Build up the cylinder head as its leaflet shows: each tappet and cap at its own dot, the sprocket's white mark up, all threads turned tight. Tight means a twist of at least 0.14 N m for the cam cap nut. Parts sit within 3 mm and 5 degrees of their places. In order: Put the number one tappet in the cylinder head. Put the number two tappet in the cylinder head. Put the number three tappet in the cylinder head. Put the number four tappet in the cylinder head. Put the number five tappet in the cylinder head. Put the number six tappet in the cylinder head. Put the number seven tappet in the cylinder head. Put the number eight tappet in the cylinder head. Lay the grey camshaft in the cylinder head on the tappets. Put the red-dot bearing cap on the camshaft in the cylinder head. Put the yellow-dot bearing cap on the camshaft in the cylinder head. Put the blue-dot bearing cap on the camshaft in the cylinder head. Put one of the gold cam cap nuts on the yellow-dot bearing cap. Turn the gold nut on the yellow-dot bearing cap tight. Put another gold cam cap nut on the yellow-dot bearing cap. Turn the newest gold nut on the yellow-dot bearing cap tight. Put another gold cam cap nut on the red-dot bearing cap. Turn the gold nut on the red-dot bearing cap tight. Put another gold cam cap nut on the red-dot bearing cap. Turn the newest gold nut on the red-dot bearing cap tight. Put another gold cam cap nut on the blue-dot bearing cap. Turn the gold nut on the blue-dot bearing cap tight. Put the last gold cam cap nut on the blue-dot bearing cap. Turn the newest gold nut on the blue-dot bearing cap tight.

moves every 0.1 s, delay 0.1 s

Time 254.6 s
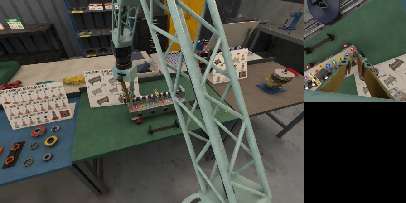C543 R460654421500600500404500527019e496481351 E484543

R500500500500459500500
R500500500500459500500
R500500500500459500500
R500500500500459500500
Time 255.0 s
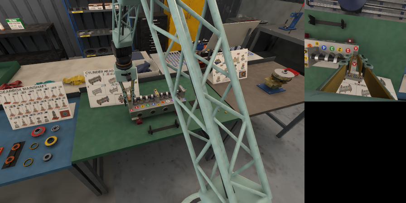C543 R460654421500600501409500458019e497481351 E484543

R500500500500459500500
R500500500500459500500
R500500500500459499500
R500500500500459499500
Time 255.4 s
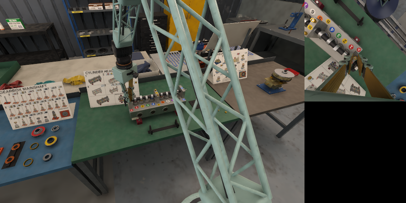C543 R460654421500600500450500413019e497481351 E484543

R500500500500459500500
R500500500500459500500
R500500500500459500500
R499500500500459500500
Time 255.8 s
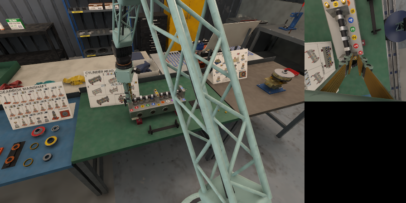C543 R460654421500600500511500401019e497481351 E484543

R500500500500459500500
R500500500500459500500
R500500500500459500500
R500500500500459500500
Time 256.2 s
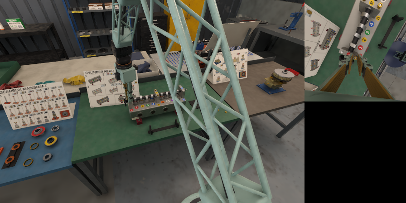C543 R460654421500600500560500420019e497481351 E484543

R500500500500459500500
R500500500500459500500
R500500500500461500481
R500500500500476500500
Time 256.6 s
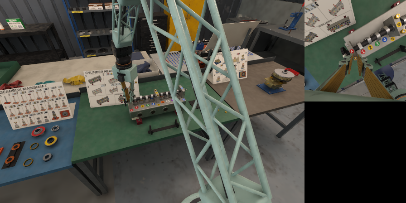C543 R460654421500600500596500471019e497481351 E484543

R500500500500492500500
hold
hold
hold
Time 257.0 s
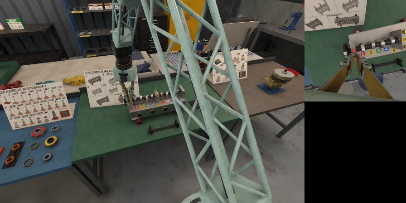C543 R460654421500600500600500492012e497481351 E484543

R500500500500503500500
R500500500500517500500
R500500500500533500500
R499500500500539500500
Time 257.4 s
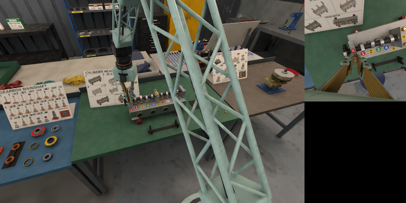C543 R460654421500600500597500475012e497481351 E484543

R499500500500540500500
R500500500500540500500
R500500500500540500500
R500500500500540500500
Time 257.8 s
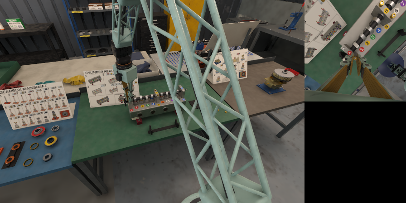C543 R460654421500600500571500429012e497481351 E484543

R499500500500540500500
R499500500500540501500
R500500500500540500500
R500500500500540500500
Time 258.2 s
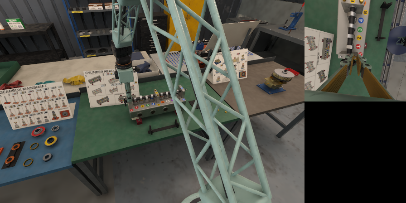C543 R460654421500600500517500401012e497481351 E484543

R499500500500540500500
R499500500500540500500
R500500500500540500500
R500500500500540500500
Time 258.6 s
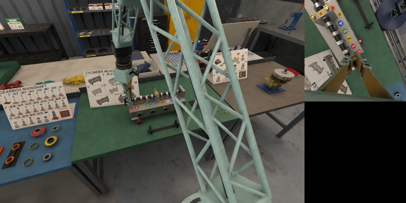C543 R460654421500600500458500409012e496481351 E484543

R500500500500540500500
R499500500500540500500
R499500500500540500500
R500500500501540500500
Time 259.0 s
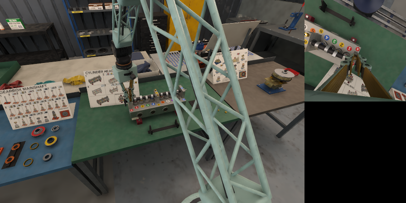C543 R460654421500600500410500456012e496481351 E484543

R500500500501540500500
R500500500500540500500
R500500500500539501500
R500500500500540501500
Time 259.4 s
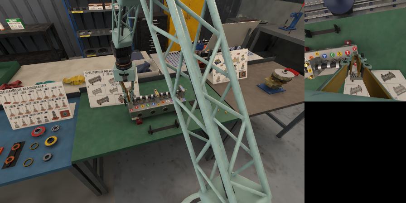C543 R460654421501600500400501508012e496481351 E484543

R500500500500540500500
R499500500500540500500
R499500500500540500500
R500500500500540500500
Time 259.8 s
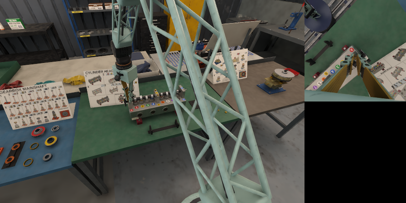C543 R460654421501600500422500563012e496481351 E484543

R500500500500536501500
R500500500500531501500
R500500500500527500500
R500500500500526500500
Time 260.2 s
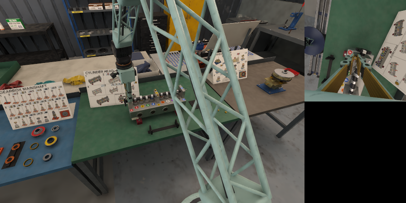C543 R460654421500600500465500594012e496481351 E484543

R500500500500527500500
R500500500500527500500
R499500500500520500500
hold
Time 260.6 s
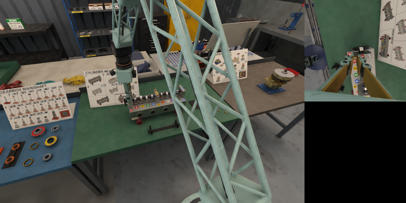C543 R460654421500600500507500600012e496481351 E484543

hold
R500500500500502500512
hold
hold
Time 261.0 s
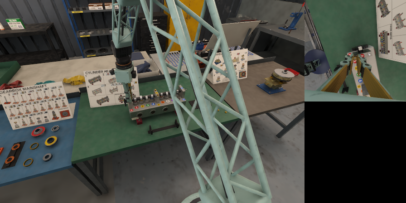C543 R460654421501600500510500599012e496481351 E484543

hold
R500499500
R501493500500499500500
R503484501500498500500
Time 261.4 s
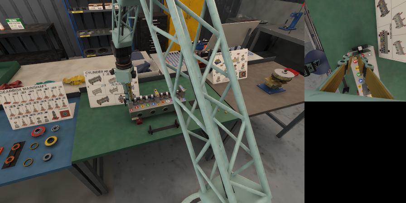C543 R460654421501600500512500599024e496481351 E484543

R519482502500492500500
R541487505500485500500
R558494507500479501500
R564498507499477500500
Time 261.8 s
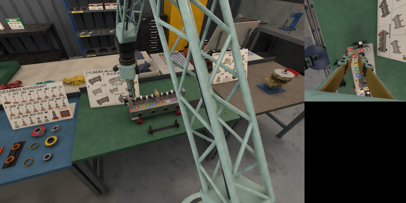C543 R469648422501600501499500600024e503477348 E484543

R565501507499476499500
R564501508500476499500
R565501507500477499500
R566501507500477498500
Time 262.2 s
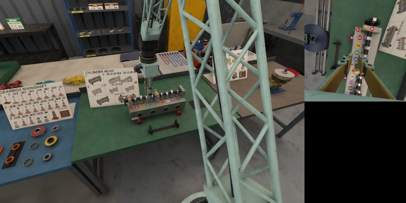C543 R500647426498600500460499592024e523473351 E484543

R566503508500476498500
R565504508500476498500
R565508508500476497500
R565511507501476497500
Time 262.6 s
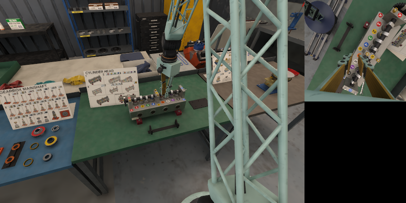C543 R524648428498600500434499575024e535473353 E484543

R564514507501477498500
R564517507500477498500
R562520508500477498500
R561522508501476497500
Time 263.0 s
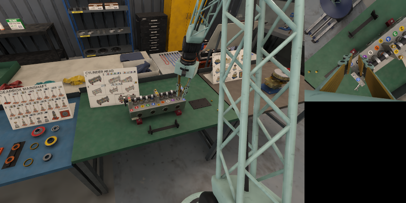C543 R555655432498600499410498543024e555479360 E484543

R562523508501476497500
R561524508501476498500
R561525507501477498500
R561524507501477498500
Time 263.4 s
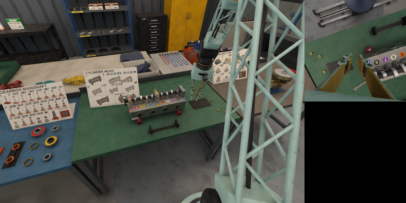C543 R578663435498600499401498512024e567485365 E484543

R561524507501476497500
R561524508501476497500
R561524507501477498500
R561524508501477498500
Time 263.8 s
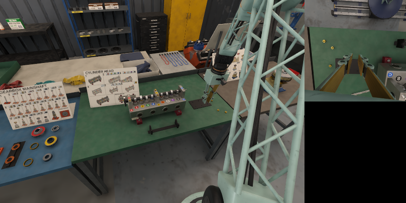C543 R604673438498600499403498476024e584495371 E484543

R558526508502477498500
R552527506502479498500
R537526504502484497500
R520523503501489497500
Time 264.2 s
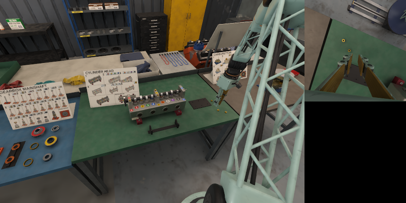C543 R631686441498600499418498443024e603509376 E484543

R506515502501494497500
R501507502
hold
R499499500501500499500
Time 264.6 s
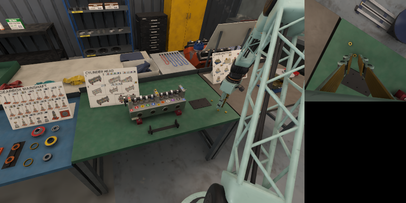C543 R634691441499600499423499437024e604512377 E484543

hold
hold
R500506501
R501512501
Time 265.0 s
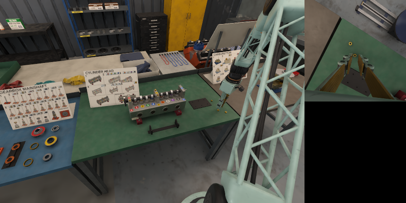C543 R634691441500600500423500436024e604512377 E484543

R501516501
R501515500500499500500
R500515500
R500513500
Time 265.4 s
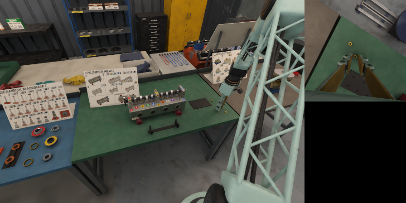C543 R635697442500600500423500436024e605516380 E484543

R500508500
R500503500500500500476
R500501500
hold
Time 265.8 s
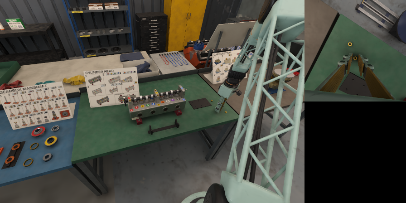C543 R635700441500600500423500436018e606519381 E484543

hold
hold
hold
R500499500
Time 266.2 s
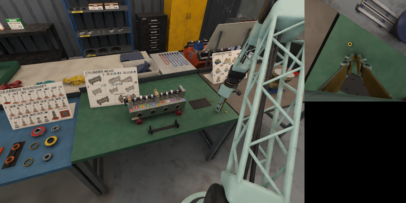C543 R635700441500600500423500436012e606519381 E484543

R500490500500499500500
R499479500500497500500
R493463500500490500500
R484454499500484500500
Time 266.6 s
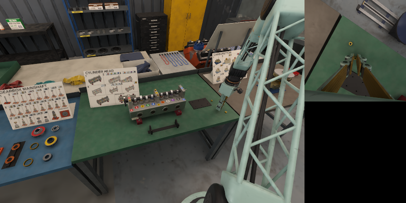C543 R634694441500600500426500433012e605515379 E484543

R467454497499480500500
R453461497499479500500
R444468498498478500500
R442469497498477501500
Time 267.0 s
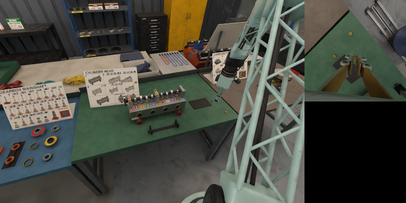C543 R616674440501600502453502412012e589497371 E484543

R442471498498477501500
R442471497498478502500
R441471497498478502500
R442471497499478502500
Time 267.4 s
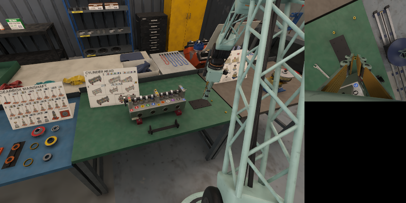C543 R594663439502600501480501402012e576488367 E484543

R441473497499478502500
R439477496498478502500
R437481497498477502500
R437485497499477502500
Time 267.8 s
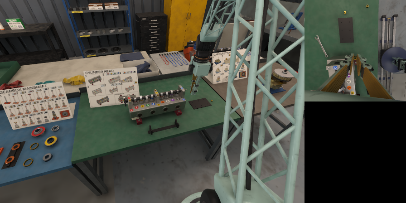C543 R565651438502600501518500402012e556478359 E484543

R436488497499478502500
R435492496499478502500
R434497497499478502500
R434499497499478502500
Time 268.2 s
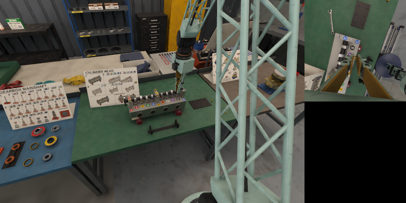C543 R541647436502600501545500411012e544476356 E484543

R434500497499477502500
R434501497499477502500
R434502497500478502500
R434502497500478502500
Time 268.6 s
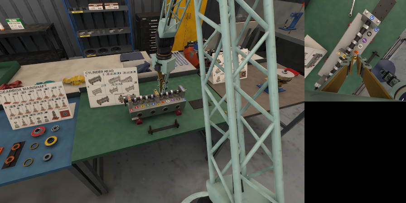C543 R510647435502600500575499434012e525477355 E484543

R434501496500478502500
R434501497499478503500
R434502497499478503500
R435502497500478502500
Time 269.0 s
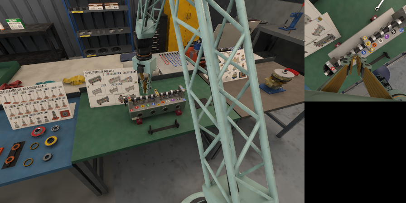C543 R485647434502600500591498458012e513479355 E484543

R437502497500479502500
R444503497500481502500
R459506498500486502500
R475508499500491503500
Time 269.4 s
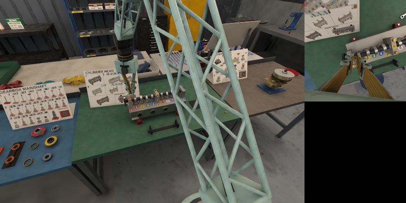C543 R460648432502600500599498487012e499483354 E484543

R489507500500495503500
hold
hold
hold
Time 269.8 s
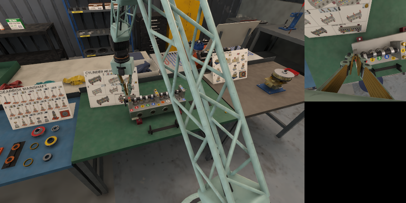C543 R456650432500600500600500493012e495485355 E484543

hold
R500501502
R500501505
R500501506
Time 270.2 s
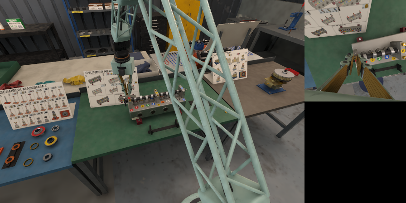C543 R456650433500600500600500493012e496485356 E484543

R500501506
R500502504
R500504501
R500504500
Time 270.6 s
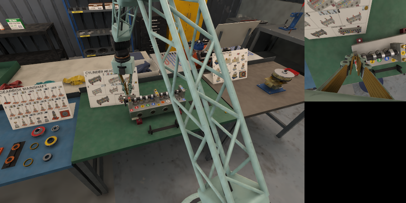C543 R456651435500600500600500493012e495487357 E484543

R500504500
R500504500
R500504500500503500500
R500502500500518500500
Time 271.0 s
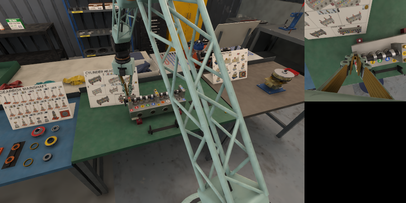C543 R456652435499600500600501492012e495487357 E484543

R500502500500533500500
R500502500500540500500
R500502500500541500500
R500502500500542500500
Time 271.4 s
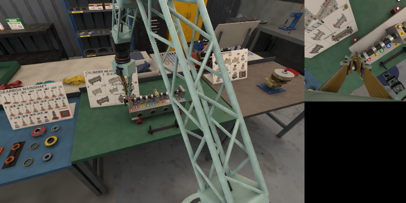C543 R456652435500600500585500447012e495487357 E484543

R500502500500542500500
R500502500499542500500
R500502500499542500500
R500502500500541500500
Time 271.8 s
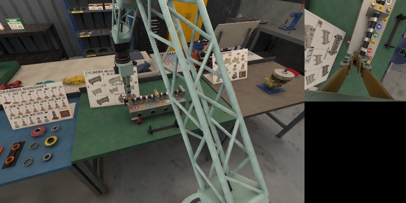C543 R456652435500600500538500407012e495487358 E484543

R500502500500541500500
R500502500500542500500
R500502500500542500500
R500502500500541500500
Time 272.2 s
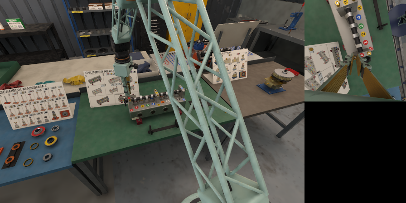C543 R456652435500600500477500403012e495487358 E484543

R500502500500542500500
R500502500500542500500
R500502500500542500500
R500502500500542500500
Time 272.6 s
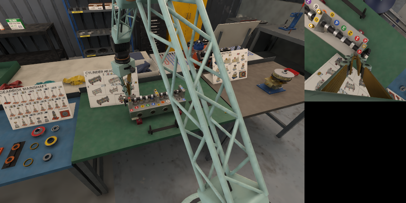C543 R456653435500600500419500441012e495487358 E484543

R500502499500542501500
R500502500500541501500
R500502500500541500500
R500502500500542500500
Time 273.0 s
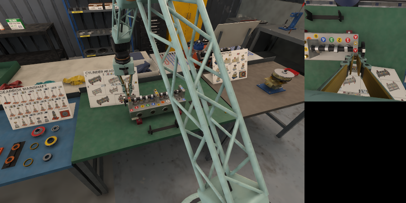C543 R456653435500600500400500491012e495487358 E484543

R500502499500541500500
R500502500500542501500
R500502500500541501500
R500502500500541501500
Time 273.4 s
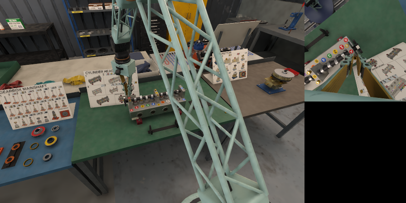C543 R456653435500600501418500557012e495487358 E484543

R499502500500541500500
R499502500500542500500
R499502500500542501500
R500502500500541501500
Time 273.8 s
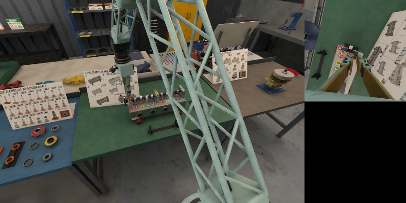C543 R456653435500600501467500595012e495487358 E484543

R499502500500541500500
R499502500500542500500
R499502500500542501500
R500502500500541501500
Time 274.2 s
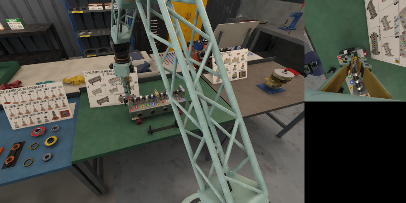C543 R456653435501600500521499598012e494487358 E484543

R499502500500533501500
R499502500500518501500
hold
hold
